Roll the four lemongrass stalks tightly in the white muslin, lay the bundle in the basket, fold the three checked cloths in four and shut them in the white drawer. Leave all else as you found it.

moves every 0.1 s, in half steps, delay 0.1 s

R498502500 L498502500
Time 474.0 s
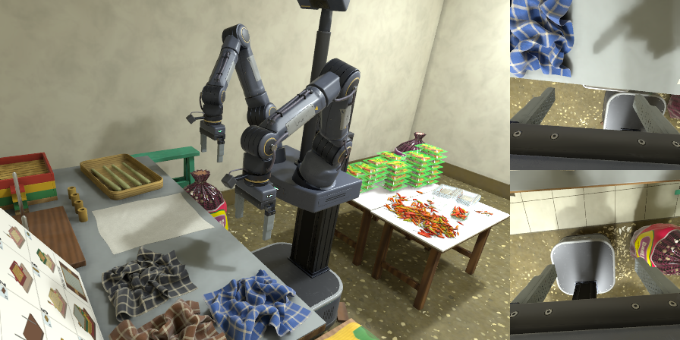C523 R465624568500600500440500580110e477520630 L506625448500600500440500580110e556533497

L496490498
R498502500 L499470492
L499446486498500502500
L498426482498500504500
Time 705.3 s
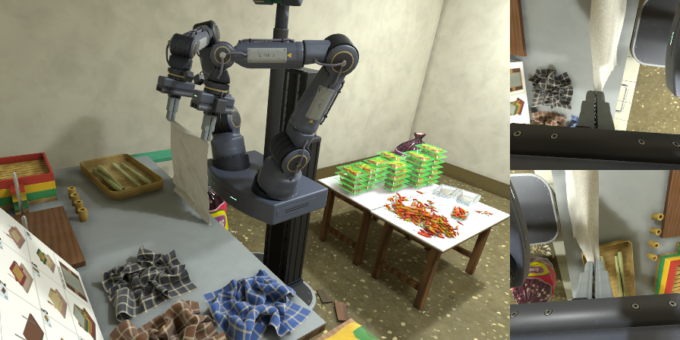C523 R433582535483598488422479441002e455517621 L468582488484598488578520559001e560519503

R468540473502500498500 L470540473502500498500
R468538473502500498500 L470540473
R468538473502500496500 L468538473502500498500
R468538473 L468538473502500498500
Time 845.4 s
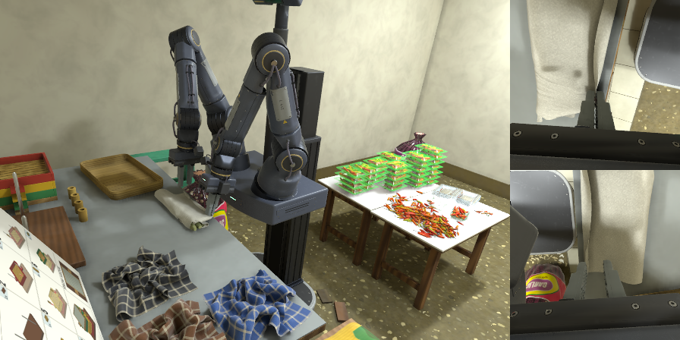C523 R446638531495600496423494436029e440523587 L472649502479596482574528562002e514521497

R482496478505502494540
R484498478505502494536
R482502478
R482506476
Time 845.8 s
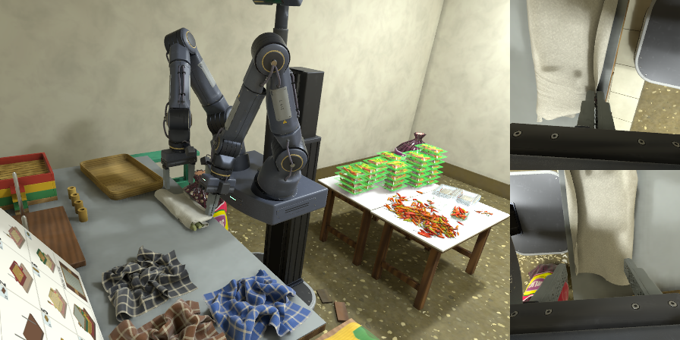C523 R442637527500600499422499437087e436525585 L472649502479596482574528562002e514521497

R480508478
R482510480
R487508487
R493506491
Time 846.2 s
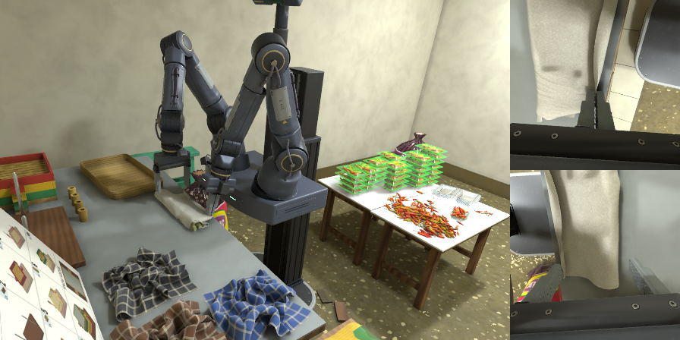C523 R438638523500600500422500437094e434528582 L472649502479596482574528562002e514521497

hold
R502502498
hold
hold
R502506498500500500494
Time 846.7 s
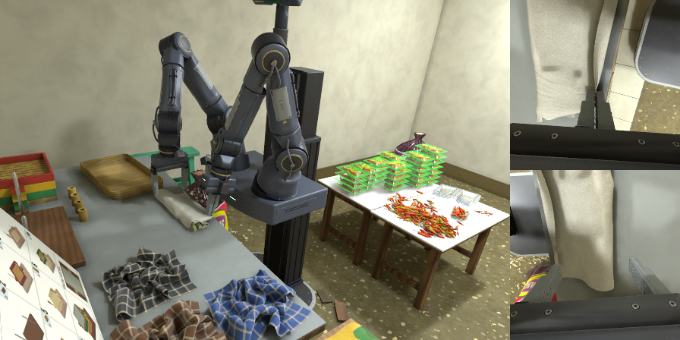C523 R436639522500600500422500437094e433528581 L472649502479596482574527562002e514521496

R500512498
R500520496
R500522496
R500524498500500500494
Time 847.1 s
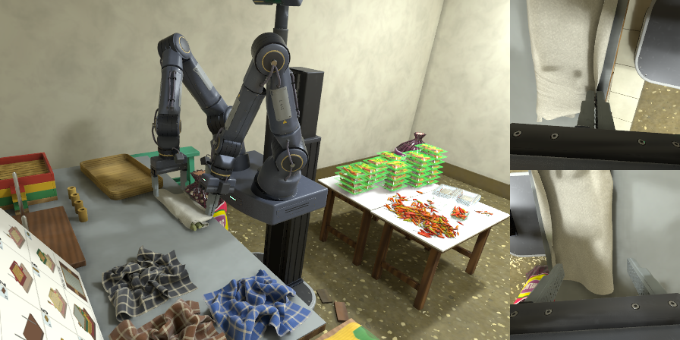C523 R435642521500600500422500437088e432529579 L472649502479596482574527562002e514521496

R498524498
R500524498500500500494
R502524498
R502524500
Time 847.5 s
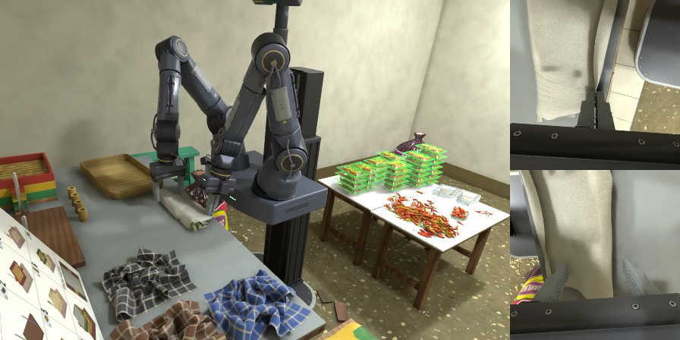C523 R435646521500600500422500437076e431531576 L472649502479596482574527562002e514521496

R502522500
R502518500
R504512498
hold
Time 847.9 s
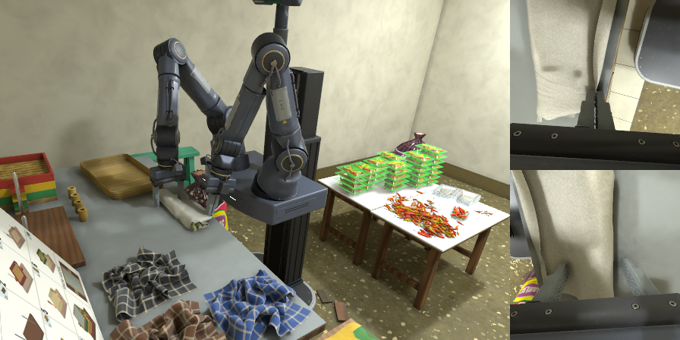C523 R435650521500600500422500437076e430533574 L472649502479596482574527562002e514521496

hold
R502502500
hold
R502502500500500502497
hold
R504500500
hold
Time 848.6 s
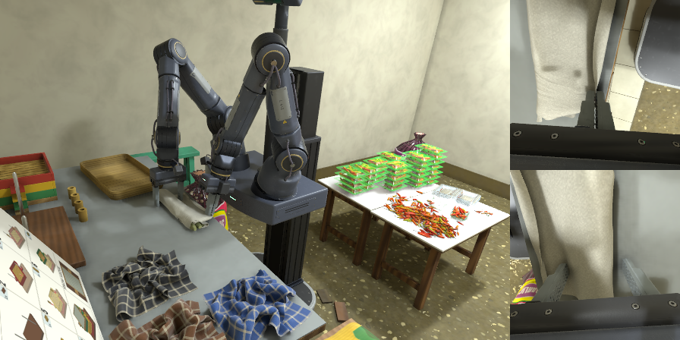C523 R435651521500600500422500437076e430533573 L472649502479596482574527562002e514521496

hold
R502502498500500500497
hold
R504502500500500500497
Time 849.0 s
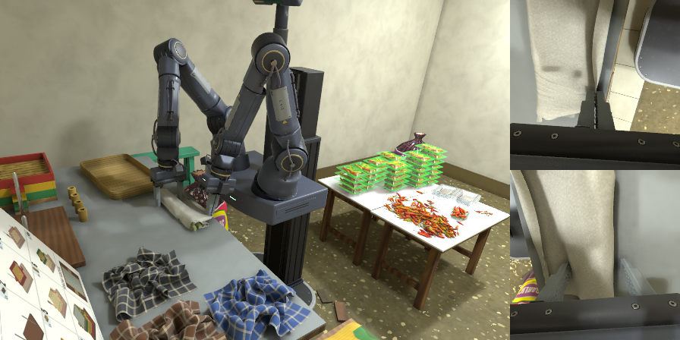C523 R435651521500600500422499437070e430533573 L472649502479596482574527562002e514521496

hold
R504500500500500500497
hold
R502500500500500500497
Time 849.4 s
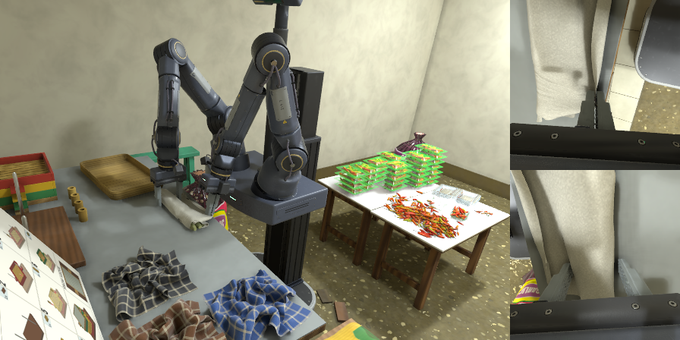C523 R435651521500600500422500437064e430533573 L472649502479596482574527562002e514521496

R502502500
R502502500500500500497
hold
R504502498500500500497
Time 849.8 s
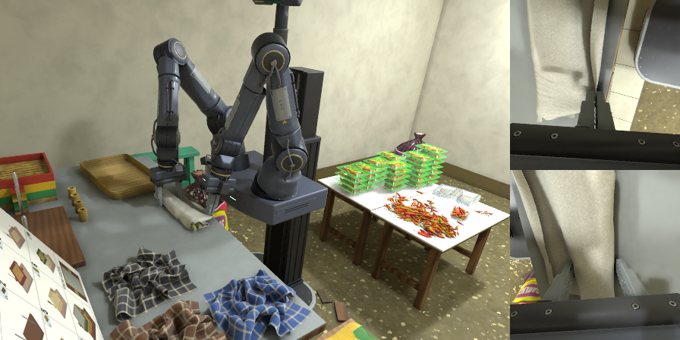C523 R435651521500600500422500437058e430533573 L472649502479596482574527562002e514521496

hold
R504500500502500500497
R502500500
R502502500500500500497
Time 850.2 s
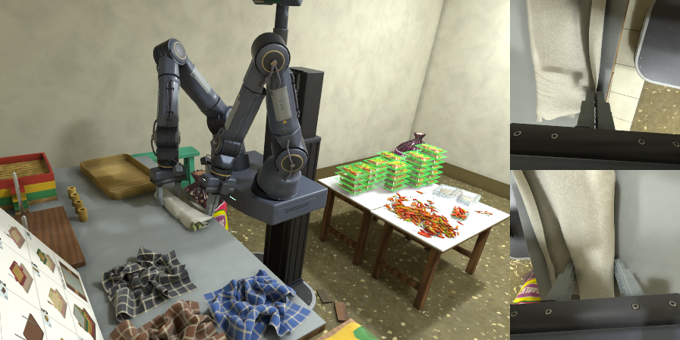C523 R435651521500600500422500437052e430533573 L472649502479596482574527562002e514521496

hold
R504502500500500502497
hold
R502500498500500500497
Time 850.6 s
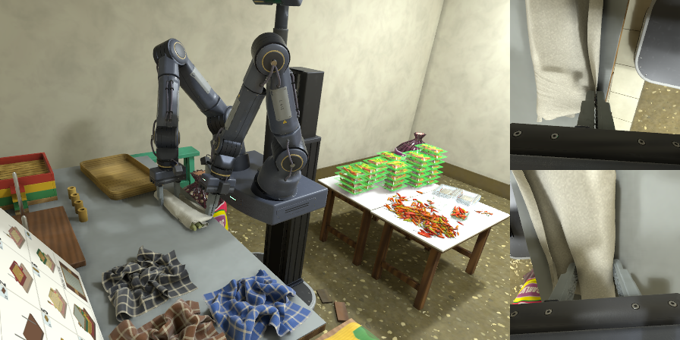C523 R435651521500600500422500437047e430533573 L472649502479596482574527562002e514521497

hold
R502502500500500500497
hold
hold
hold
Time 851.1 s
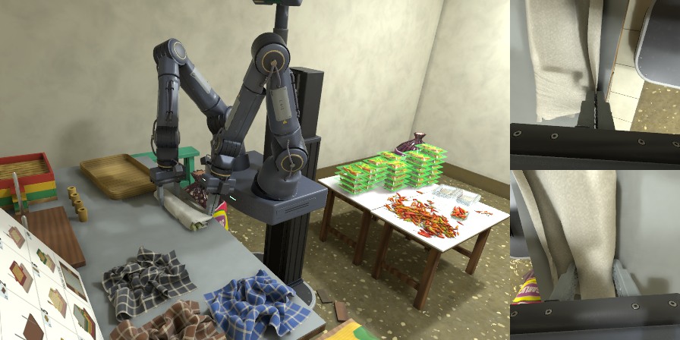C523 R435651521500600500422500437046e430534573 L472649502479596482574527562002e514521497

L506504503502500498500
L508504503504500496500
L510506505507500495500
L512506505507500493500
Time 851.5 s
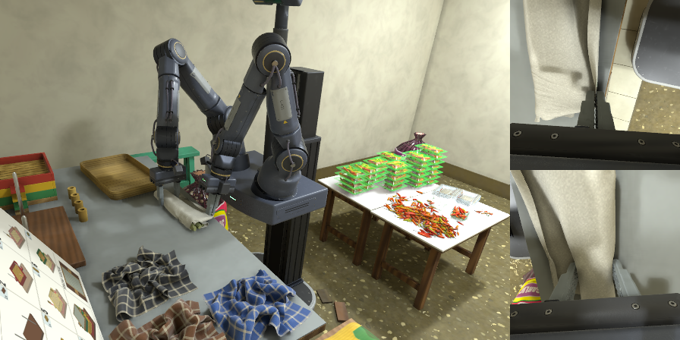C523 R435651521500600500422500437046e430533573 L472649503481597484574525562002e514521496

L510504505507500493500
L508504505505500494500
hold
hold
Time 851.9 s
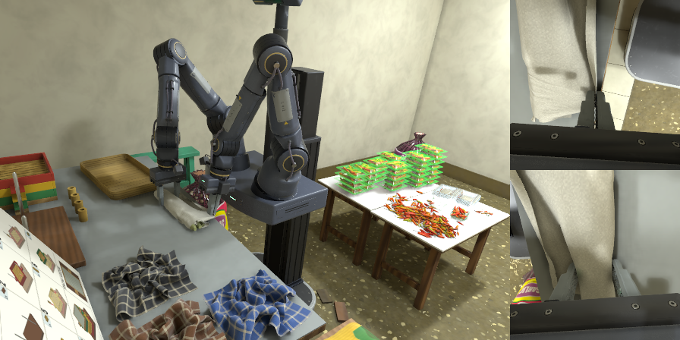C523 R435651521500600500422500437046e430533573 L474649504485598488575519563002e515521494

hold
L504502498500500500520
hold
L504500500
L504498500502500498500
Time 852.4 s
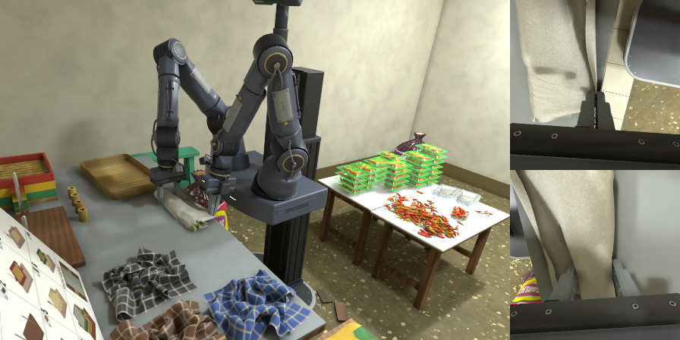C523 R435651521500600500422500437046e430533573 L474649503486598488575519563002e515521494

L504490500505498494500
R504502500500500500497 L502482498507498493500
L500474498507500491500
L496468496509502491500
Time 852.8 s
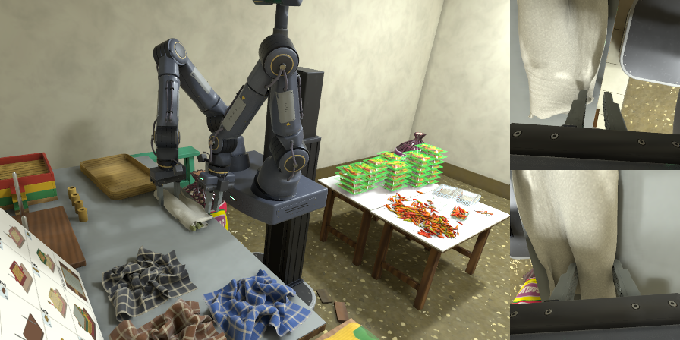C523 R435651521500600500422500437046e430533573 L474646503490599491576513564022e519521491

L493466493509500491500
L489468489509500491500
L491482493507500493500
R502502498
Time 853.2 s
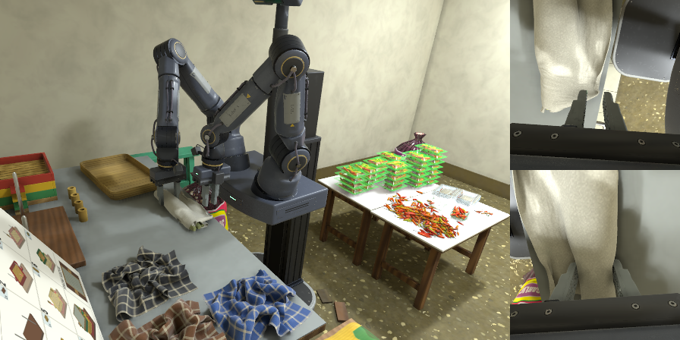C523 R435651521500600500422500437046e430533573 L471639502496600497576504564022e525521488

hold
L504502498
L502500498500500500540
L498500496500500500540
L493498493500502500540
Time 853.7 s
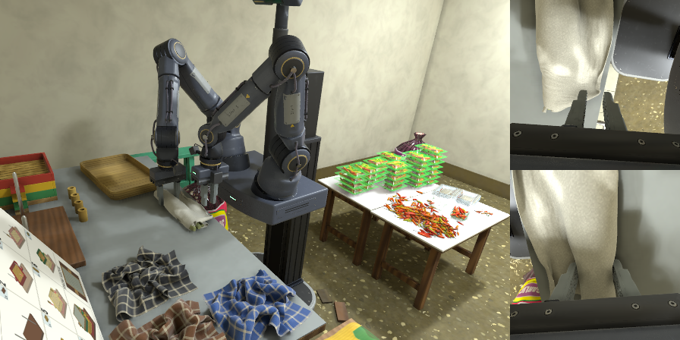C523 R435651521500600500422500437046e430534573 L471639502498600498576503565022e525522488

L485496489502502498540
L479494486502502498540
L479496486502502498540
L479498486502502498537
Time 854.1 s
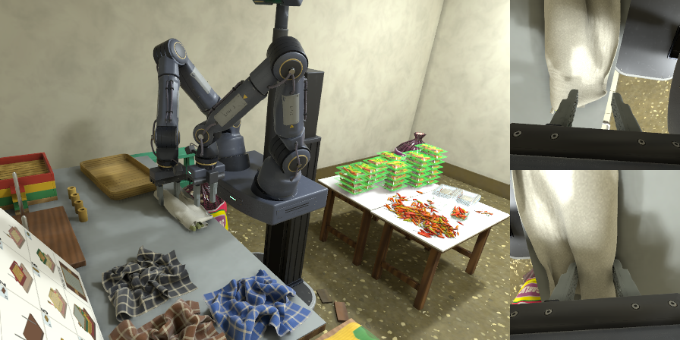C523 R435651521500600500422500437046e430534573 L468638500499600499577501564053e524522487

L479502484
L477506484
R504502500500500502497 L479510486
R504502500500500502497 L481510486
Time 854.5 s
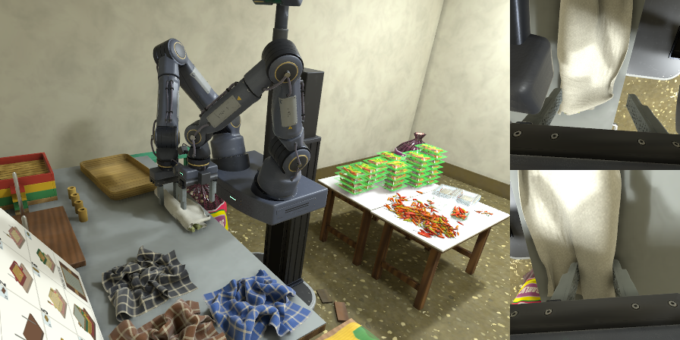C523 R435651520500600500422500437043e430534573 L463638496500600500578500563090e520524484

R504502500500500500500 L487508489
L493506493
R502502500
L500502498500500500500
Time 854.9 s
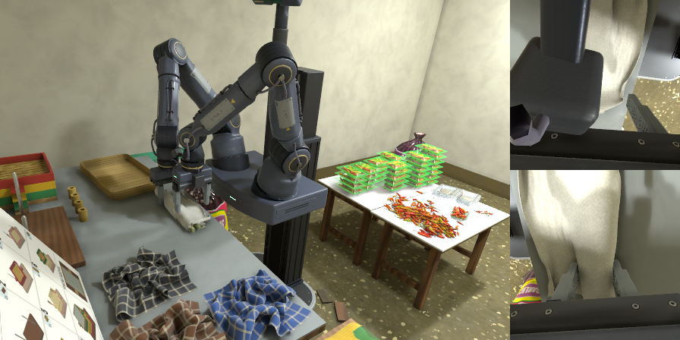C523 R435651521500600500422500437043e430533573 L459639494500600500578500563090e517526483

hold
hold
R502502500500500500497
hold
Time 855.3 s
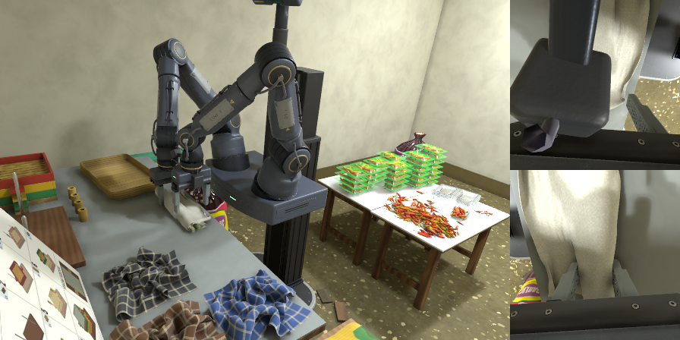C523 R435651521500600500422500437043e430533573 L459639494500600500578500563090e517526483

hold
R504500500500500502497
hold
R504502498500500500497
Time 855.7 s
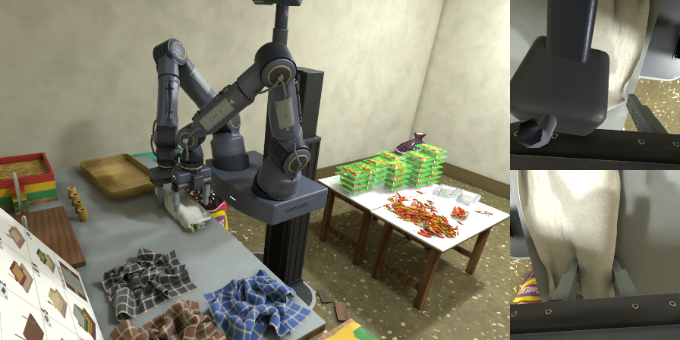C523 R435651521500600500422500437040e430533573 L459639494500600500578500563090e517526483

R502502498
R502502500500500500497
hold
R504502500500500502497
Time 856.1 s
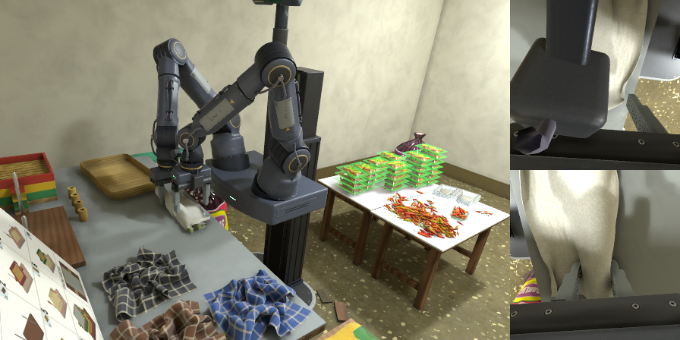C523 R435651521500600500422500437036e430533573 L459639494500600500578500563090e517526483

hold
R502502500500500500497
hold
hold
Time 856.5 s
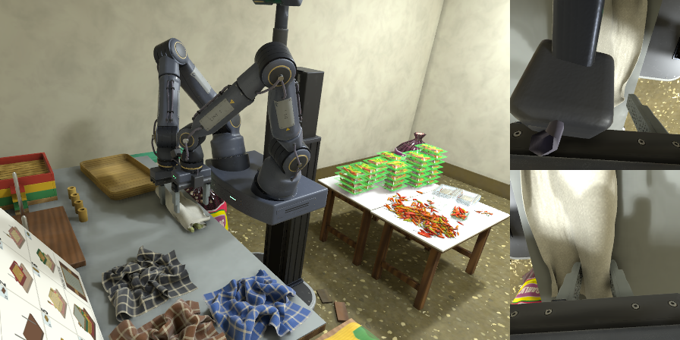C523 R435651521500600500422500437035e430533573 L459639494500600500578500563090e517526483

hold
L502506500500500502496
L500512498498500502500
L498520496498500504500
L496522496498500504500
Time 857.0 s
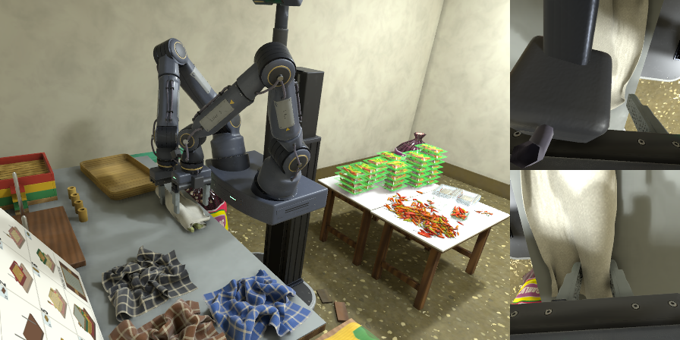C523 R435651521500600499422500437035e430533573 L459640494499600500578501563090e516526483

L496524496496500504500
L498524496496500504500
L500526498498500504500
L502526498
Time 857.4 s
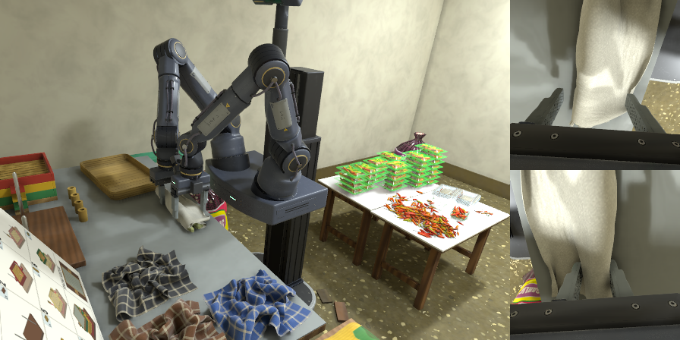C523 R435651521500600499422500437035e430533573 L457645493497600497578504563086e512527483

L502526500
L502522498
L502518498
L502512500
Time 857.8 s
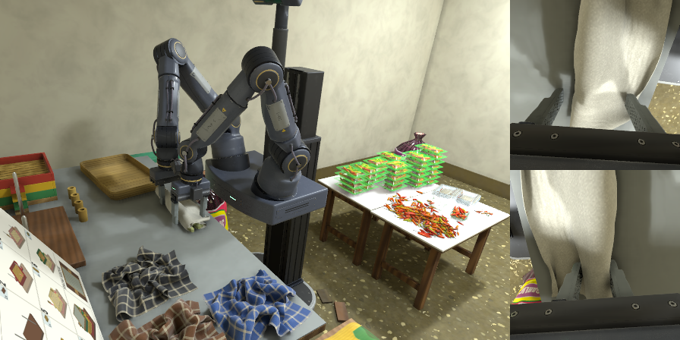C523 R435651521500600499422500437035e430533573 L457650493496600497578505563086e508529482

L502506500
hold
L506504503
L510504505
